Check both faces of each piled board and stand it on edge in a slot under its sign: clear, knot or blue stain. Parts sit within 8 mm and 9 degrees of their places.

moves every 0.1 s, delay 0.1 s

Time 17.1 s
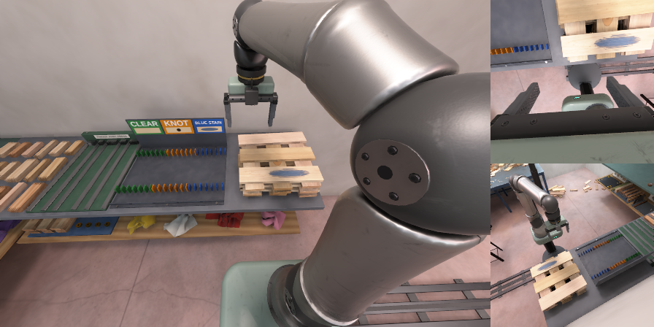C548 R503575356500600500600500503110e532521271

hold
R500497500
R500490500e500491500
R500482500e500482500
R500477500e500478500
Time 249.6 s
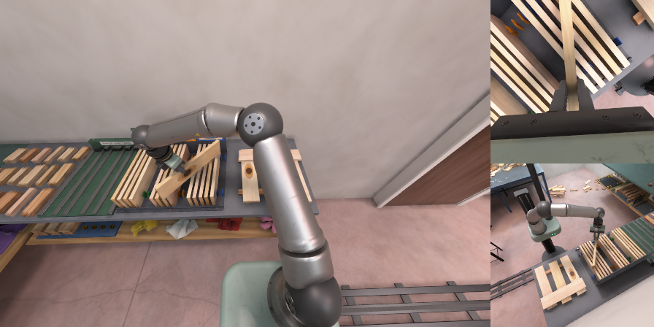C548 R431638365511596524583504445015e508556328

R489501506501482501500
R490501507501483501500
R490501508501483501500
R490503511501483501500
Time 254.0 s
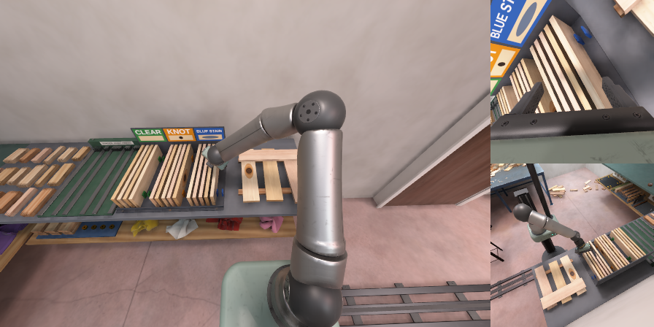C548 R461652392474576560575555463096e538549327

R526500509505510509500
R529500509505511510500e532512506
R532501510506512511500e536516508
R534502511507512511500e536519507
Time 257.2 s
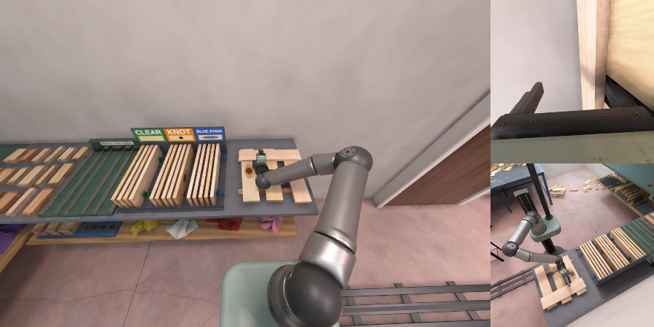C548 R520667421498517598500598483096e585597339

hold
hold
hold
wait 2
R500500500499501499489
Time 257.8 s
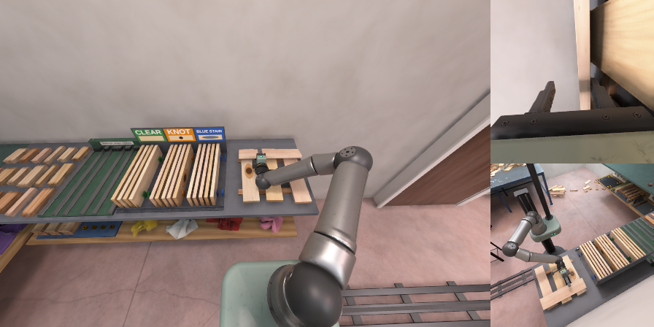C548 R520667421498518598500598482056e585598339

R501501500496506498500
R501503500492510498489
R501504499490512497500
R502505499490513496489
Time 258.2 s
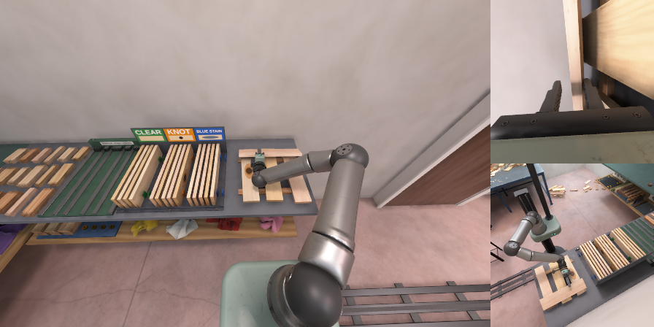C548 R520668421508526596501597474035e582596340

R502505499491513495500e483498508
R501504499491512495500e485499507
R501502499494507497500
hold
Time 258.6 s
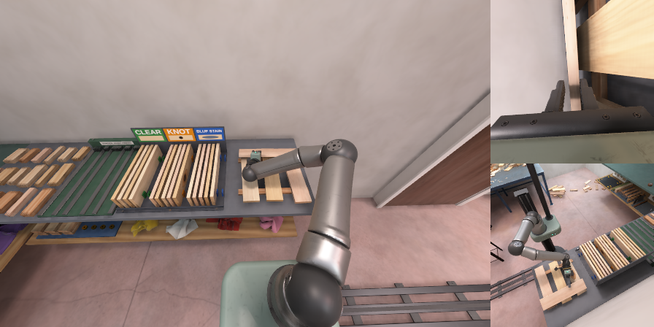C548 R521670421526536589501592462024e574594344

R501499500500501500500
R500499501500501500476
hold
hold
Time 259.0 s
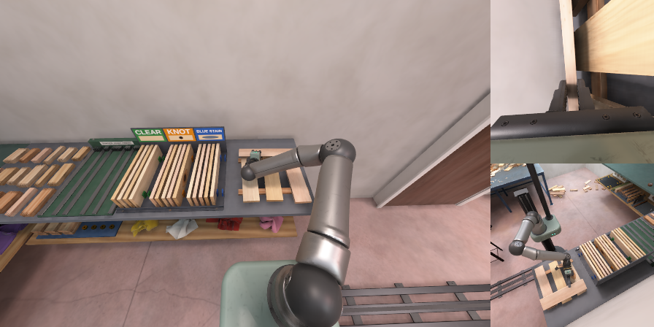C548 R521669421529538588501592460016e573594344

R500501499500499500500
hold
hold
hold
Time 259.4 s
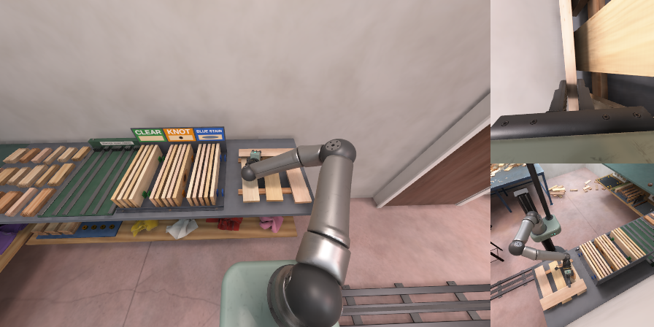C548 R521669421528537589501592461015e573594344

R499497500497500500500
R499493501495500500500
R499485502492500500500
R499478503489499499500
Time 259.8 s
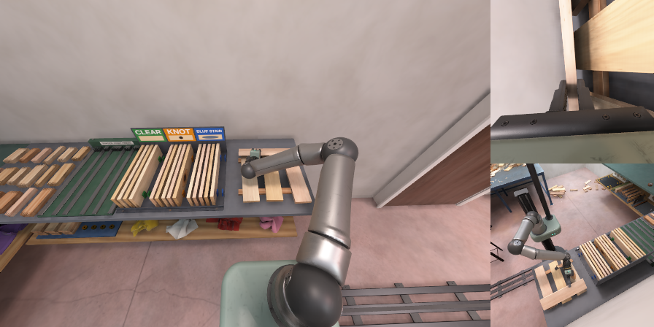C548 R520668421528541587501590457015e573592344

R497473502487497498500
R495473501486496499500e502472488
R493475500486494499500e501476489
R490478498486492498500e499478490
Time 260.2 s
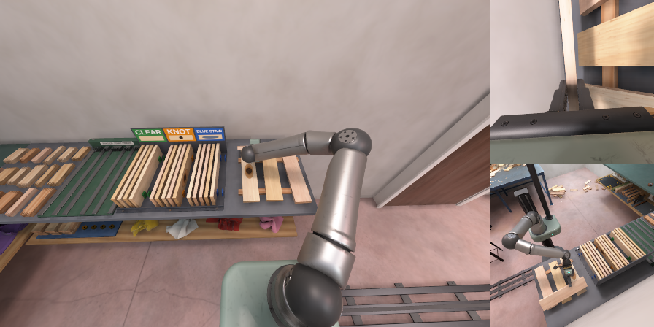C548 R519658422525557578503580440015e574580339

R488481497487491497500
R487483497487491497500
R485486496488490497500
R482488495489488497500
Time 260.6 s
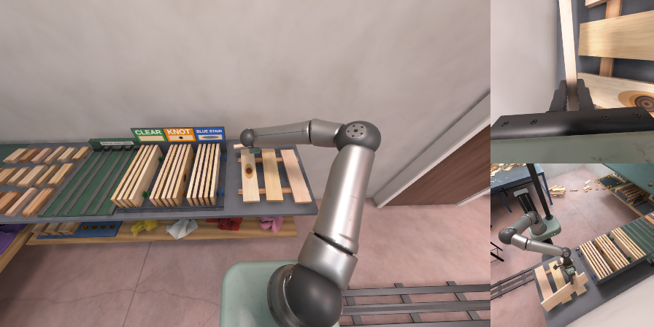C548 R513649420517574566515564425015e573572335

R481490494490487497500
R480490494490487496500e494500503
R478492493490486495500
R476494493490485495500
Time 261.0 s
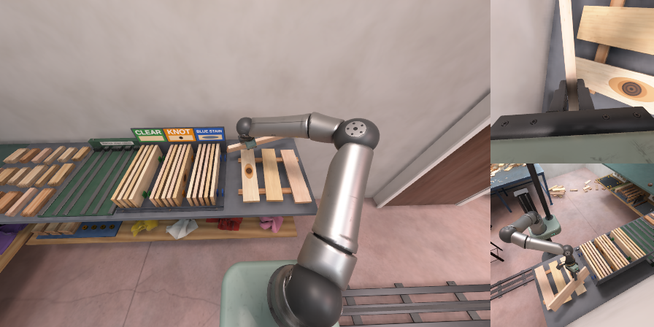C548 R505645418508583555534550420015e571570335

R475495493491485494500
R473495492492485494500
R472496491492485493500
R472497491492484493500
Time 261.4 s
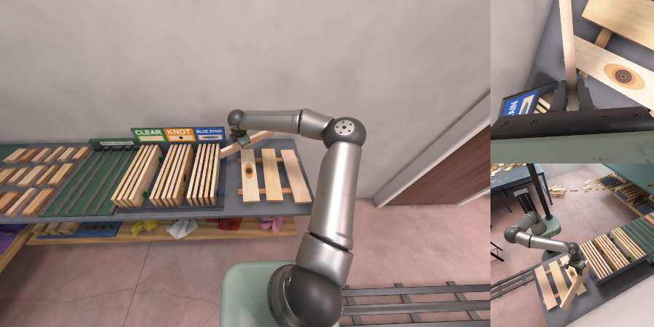C548 R493643414504590544555535424015e565571338

R471498491493484493500
R471499491493485492500e476509510
R470499490494485491500
R470499490494485491500
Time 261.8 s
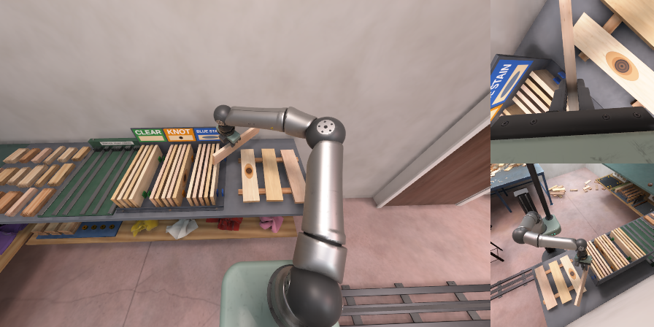C548 R480642410505594534575519437015e555574343

R470498490494486491500
R472499492495487491500
R480500494497490493500
R488500496498494495500
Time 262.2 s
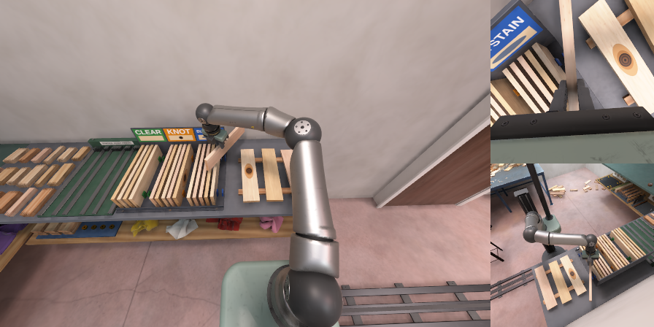C548 R468642406511596527588503453015e541576346

R495499498
hold
hold
hold
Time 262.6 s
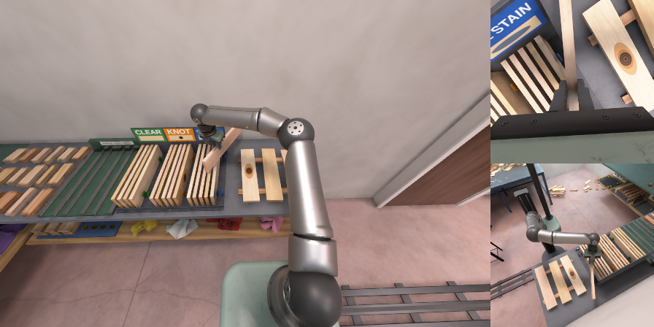C548 R466642406513596526590500456015e536577346

hold
hold
hold
R501499501
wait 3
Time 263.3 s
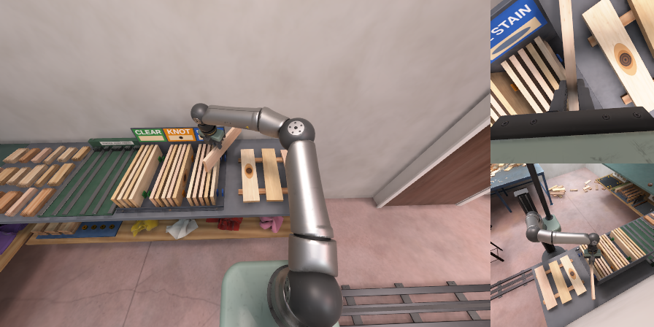C548 R466642406513596526590500456015e537577346

R497498493500501499500
R493496486499503499500
R485493475499505500500
R477492466498506500500
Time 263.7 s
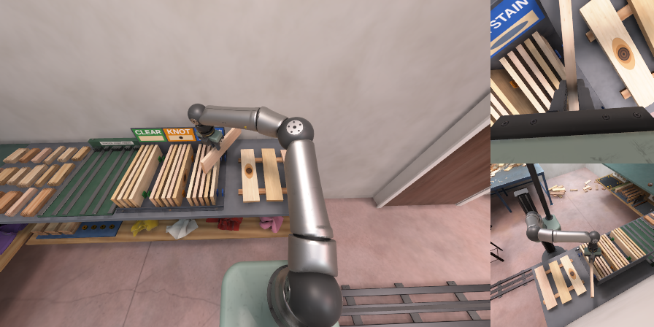C548 R464641402514596524588499453015e536576346

R470491462498505499500
R465493463498503499500e475498497
R461495465499499500500
R458496469499497500500
